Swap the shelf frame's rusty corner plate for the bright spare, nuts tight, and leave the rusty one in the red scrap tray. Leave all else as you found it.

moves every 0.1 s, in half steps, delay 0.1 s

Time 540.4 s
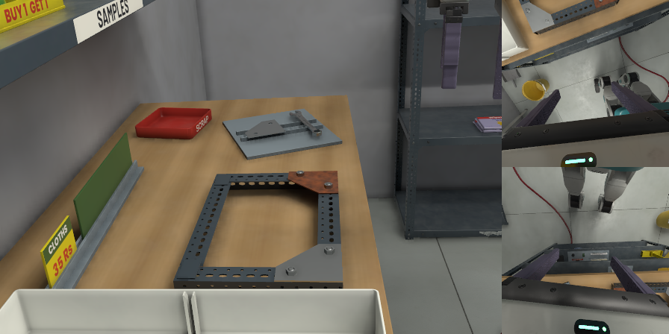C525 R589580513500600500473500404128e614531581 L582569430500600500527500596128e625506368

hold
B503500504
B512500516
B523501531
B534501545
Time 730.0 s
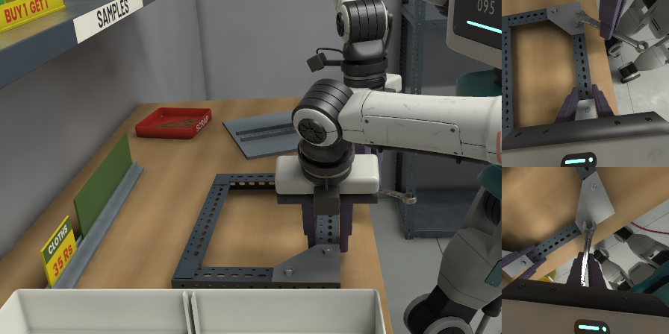C525 R541608458505600497573499568013e534513530 L521617429504591540599500489034e581551362

R485498605504514498500
R485498605504514498500
R487500605504514500500
R487500605502512500500
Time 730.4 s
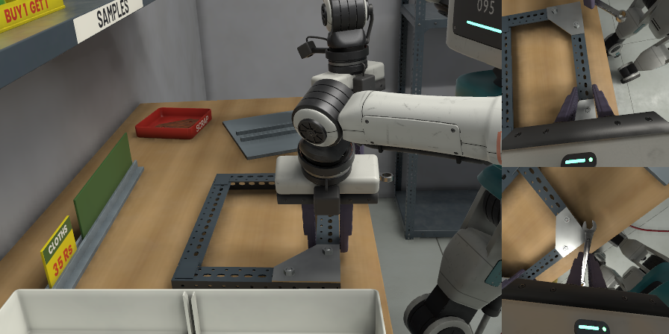C525 R537607479505600498580498560013e534510550 L521617429504591540599500488034e582551362

R485500605502512500500
R485500605504514500500
R485500605504514500500e541504589
R485498605504512500500e544522595
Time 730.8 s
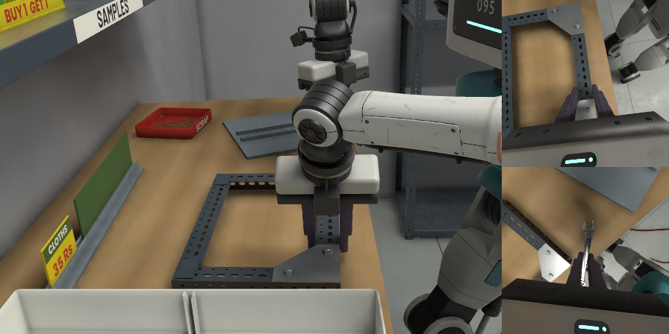C525 R534607502504600498586498552013e540511572 L521617430504591540599500488034e582551362

R485498603504512500500e546546599
R487500605504512498500e550562598
R485500605504514498500e557568591
R485500605504514500500e564564579
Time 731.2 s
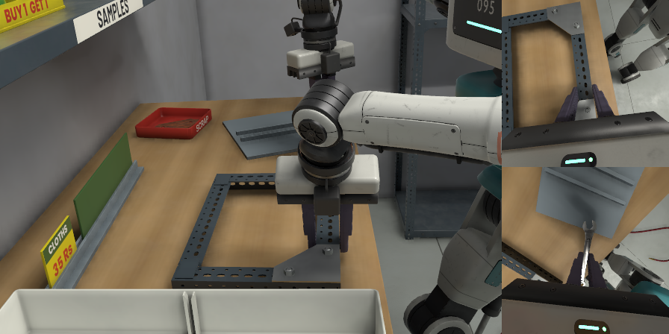C525 R530607525504600499590497543013e551520594 L521617430504591540599500488034e582551362

R485500605504512500500
R485500607504512500500
R483498607504514500500
R483502603504514500500
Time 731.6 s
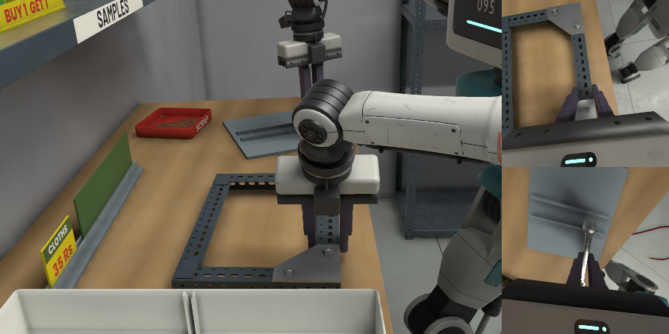C525 R526608551504600500594496533013e570535613 L521617430504591540599501488034e582551362

R488520577504510500500
R493538550502506502500
R495542524
R497536508
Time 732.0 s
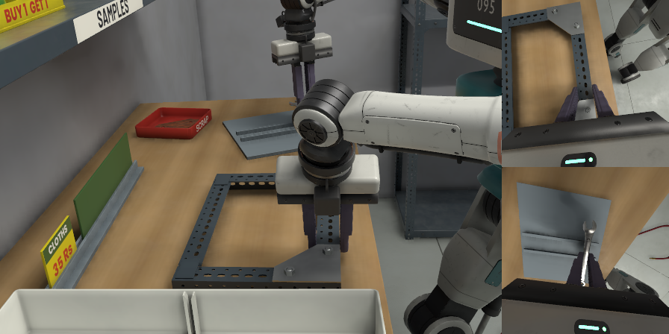C525 R524613565504600500596496526013e577542616 L521617430504591540599500489034e582551362

R498524502502500500500
R500512500
hold
hold
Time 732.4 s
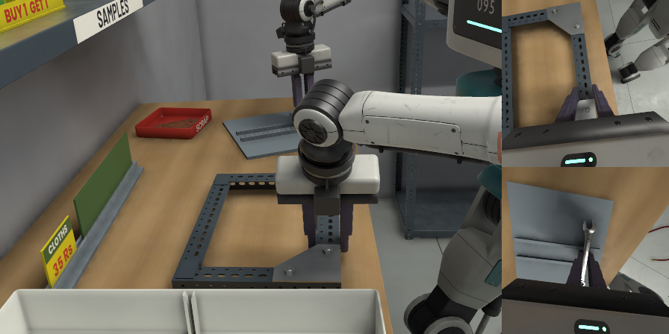C525 R524618565504600501596496526013e576542616 L521617430504591540599500489034e582551362

R500502500500500500523 L504500500500498500524
hold
hold
L502500500
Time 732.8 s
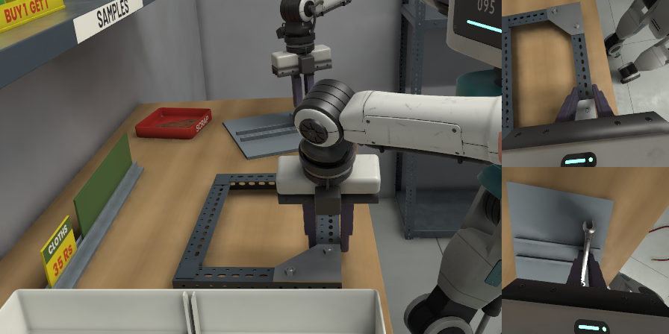C525 R524618565504600501596496527021e576542616 L521617430504591540599500489034e582551362

hold
hold
R500496500 L498498500
R500484500 L500482500
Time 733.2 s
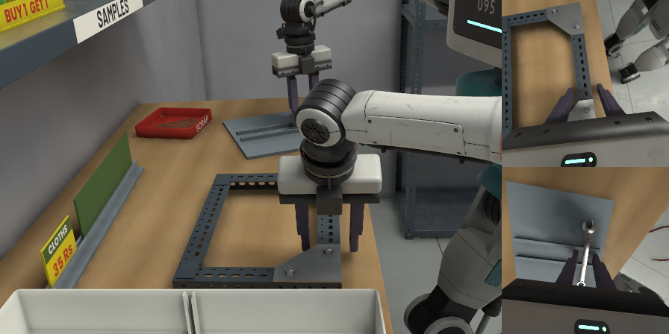C525 R524618565504600501596496527036e576542616 L522617430504591540599500489058e582551362

R500470500 L500464500
R500452500 L506444497494500499500
R500436498 L515430496488500501500
R500422500500500502500 L529434493475500503500
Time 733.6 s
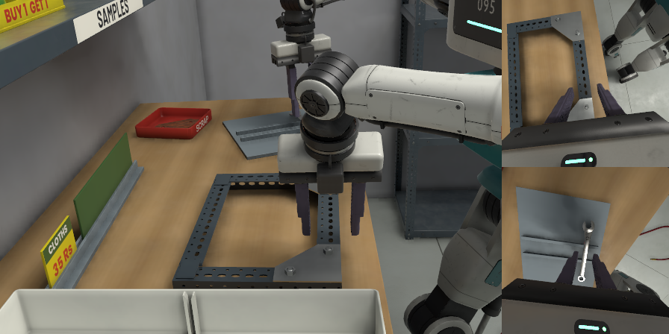C525 R524608565503600501596497526036e577541616 L523606429504593536599500489058e582545361

R498418500500500504500 L541446490465500504500
R498430500498500504500 L547454489461500504500
R498450500498500504500 L545460489464500502500
R500474500500500502500 L535468490470500503500
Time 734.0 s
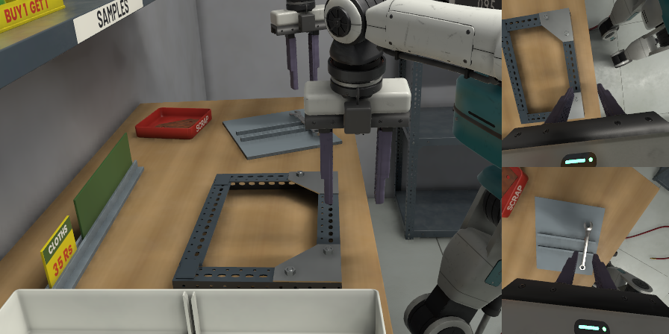C525 R524594565500600500596500527036e577539616 L531596427501599513599501490058e581537362

R500492500 L525476493478502502500
L515488496
hold
L500500500
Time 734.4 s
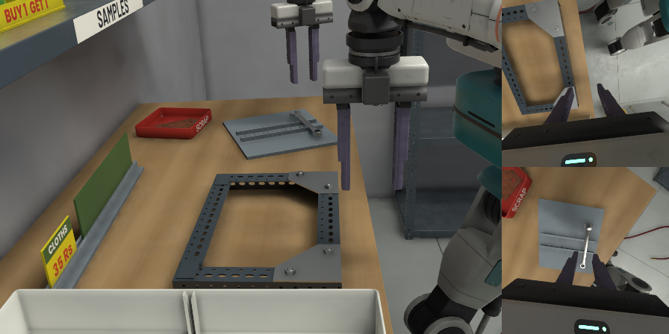C525 R524592565500600500596500527036e577539616 L536592426500600500599500489058e580532365

hold
hold
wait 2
L502502502
hold
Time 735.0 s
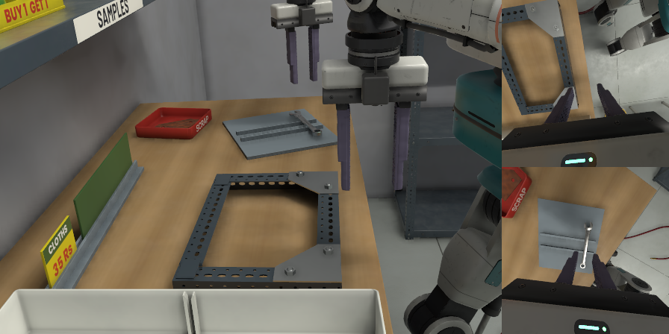C525 R524592565500600500596500527036e577539616 L536592426500600501599500489058e580532365

hold
hold
hold
hold
